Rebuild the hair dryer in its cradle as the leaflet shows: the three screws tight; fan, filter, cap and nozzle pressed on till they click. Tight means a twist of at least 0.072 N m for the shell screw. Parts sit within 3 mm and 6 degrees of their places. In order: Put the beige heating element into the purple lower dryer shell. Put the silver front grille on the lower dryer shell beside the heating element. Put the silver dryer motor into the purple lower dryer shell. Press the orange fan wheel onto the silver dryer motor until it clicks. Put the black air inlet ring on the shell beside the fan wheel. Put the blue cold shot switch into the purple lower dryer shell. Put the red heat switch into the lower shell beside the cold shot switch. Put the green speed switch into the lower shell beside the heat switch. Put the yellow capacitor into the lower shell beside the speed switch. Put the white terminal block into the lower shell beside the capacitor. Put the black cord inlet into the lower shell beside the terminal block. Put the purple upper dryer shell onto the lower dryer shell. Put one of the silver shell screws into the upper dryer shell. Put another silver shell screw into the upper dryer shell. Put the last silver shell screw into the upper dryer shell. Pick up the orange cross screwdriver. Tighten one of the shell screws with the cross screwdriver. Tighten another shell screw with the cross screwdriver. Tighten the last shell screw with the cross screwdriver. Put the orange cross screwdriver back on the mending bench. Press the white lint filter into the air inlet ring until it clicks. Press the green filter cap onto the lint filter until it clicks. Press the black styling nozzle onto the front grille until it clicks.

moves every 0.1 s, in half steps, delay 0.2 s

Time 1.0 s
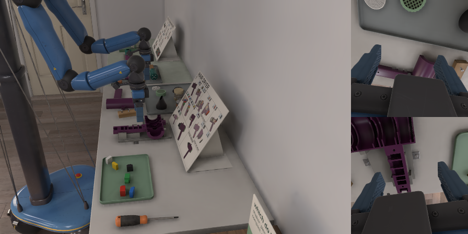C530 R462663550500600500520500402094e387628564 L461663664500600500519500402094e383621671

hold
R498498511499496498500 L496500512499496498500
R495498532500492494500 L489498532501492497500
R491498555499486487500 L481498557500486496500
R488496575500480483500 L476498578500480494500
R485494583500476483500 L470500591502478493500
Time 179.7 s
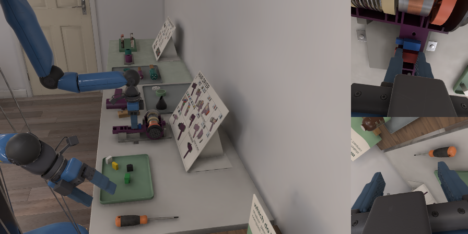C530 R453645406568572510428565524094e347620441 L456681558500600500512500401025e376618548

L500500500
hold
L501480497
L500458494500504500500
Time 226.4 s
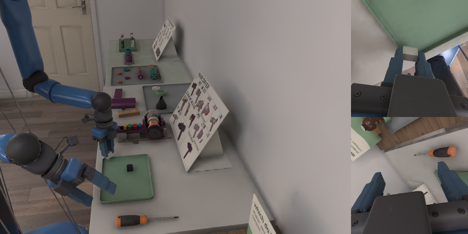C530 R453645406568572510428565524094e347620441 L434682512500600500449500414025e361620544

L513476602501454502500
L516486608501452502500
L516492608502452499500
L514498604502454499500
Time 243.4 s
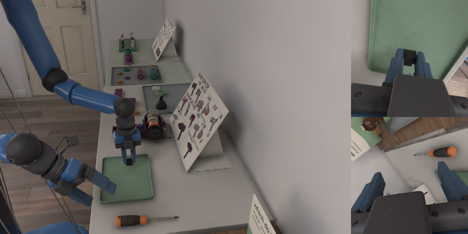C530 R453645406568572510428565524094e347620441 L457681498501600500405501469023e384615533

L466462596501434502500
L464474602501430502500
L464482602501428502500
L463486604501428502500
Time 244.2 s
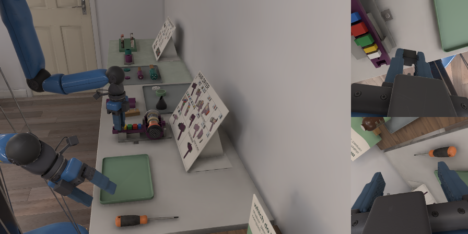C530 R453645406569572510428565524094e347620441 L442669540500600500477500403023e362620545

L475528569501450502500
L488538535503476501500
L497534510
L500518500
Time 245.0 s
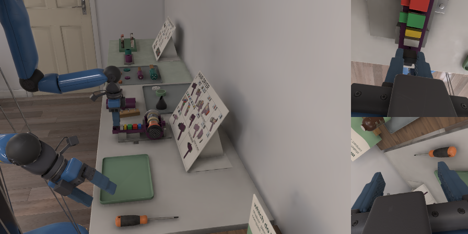C530 R453645406568572510428565524094e347620441 L436676555500600500512500401023e357620546

hold
hold
hold
hold
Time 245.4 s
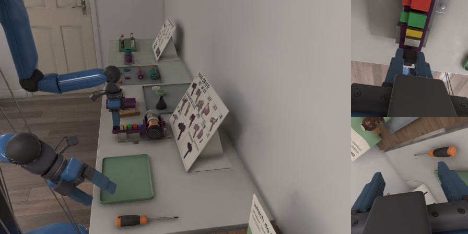C530 R453645406568572510428565524094e347620441 L436676555500600500513500401023e357620546

hold
hold
hold
hold
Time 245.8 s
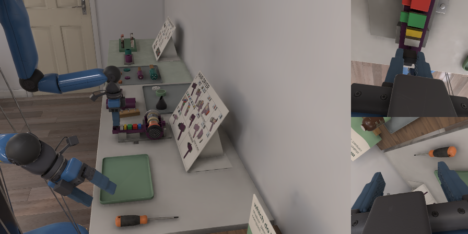C530 R453645406568572510428565524094e347620441 L436676555500600500513500401023e357620546

hold
hold
hold
hold
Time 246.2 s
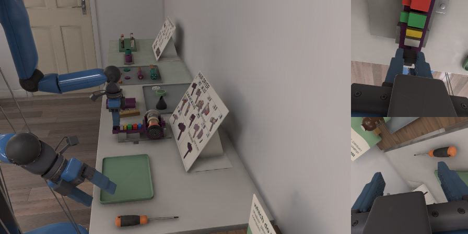C530 R453645406568572510428565524094e347620441 L436676555500600500513500401023e357620546

hold
hold
hold
hold
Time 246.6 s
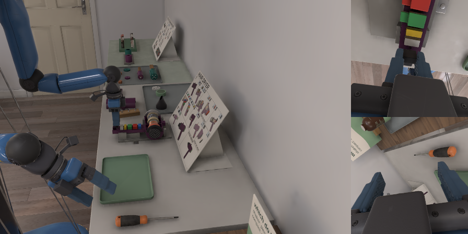C530 R453645406568572510428565524094e347620441 L436676555500600500513500401023e357620546

hold
hold
hold
hold
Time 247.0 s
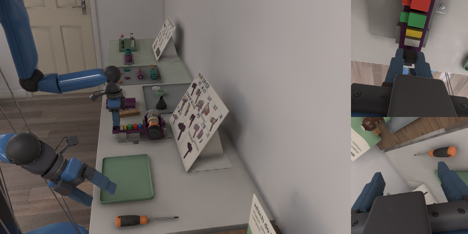C530 R453645406568572510428565524094e347620441 L436676555500600500513500401023e357620546

hold
hold
hold
hold
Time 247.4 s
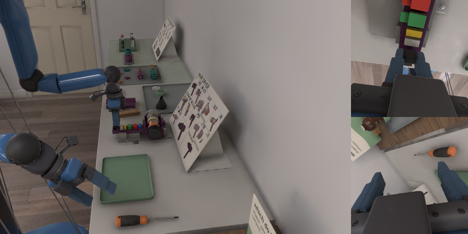C530 R453645406568572510428565524094e347620441 L436676555500600500513500401023e357620546

hold
hold
hold
hold
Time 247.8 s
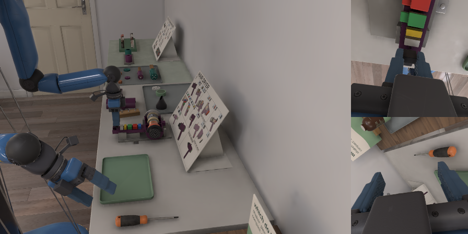C530 R453645406568572510428565524094e347620441 L436676555500600500513500401023e357620546

hold
hold
hold
hold
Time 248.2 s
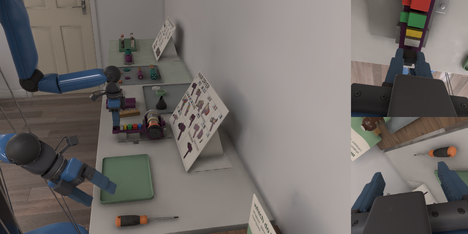C530 R453645406568572510428565524094e347620441 L436676555500600500513500401023e357620546

hold
L497502499
L495504498
L491506499
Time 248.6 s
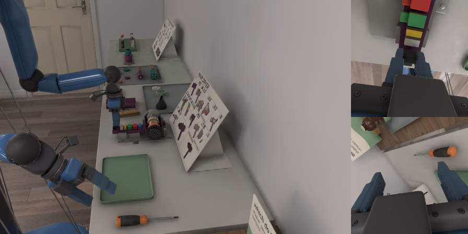C530 R453645406568572510428565524094e347620441 L436677555500600500513500401023e357620546

L492508501
L494508500
L496508500
L497508499
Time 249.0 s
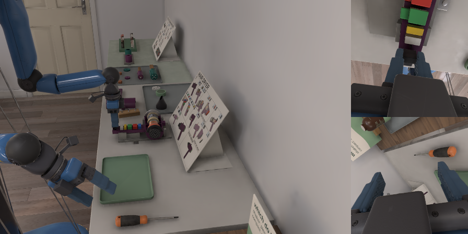C530 R453645406568572510428565524094e347620441 L435678555500600500513500401023e355620546

L497510499
L500510500
L500510500
L500510500
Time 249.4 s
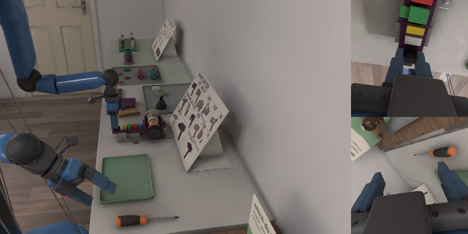C530 R453645406568572510428565524094e347620441 L434681555500600500513500401023e355620546

L500512500
hold
hold
hold
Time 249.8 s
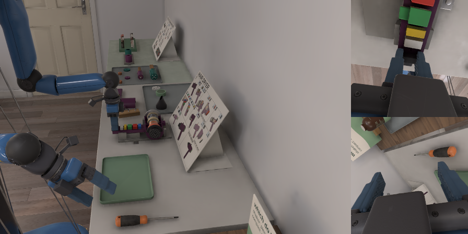C530 R453645406569572510428565524094e347620441 L434683555500600500513500401023e355620546

L500502500500500500533
hold
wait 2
L500500500
hold
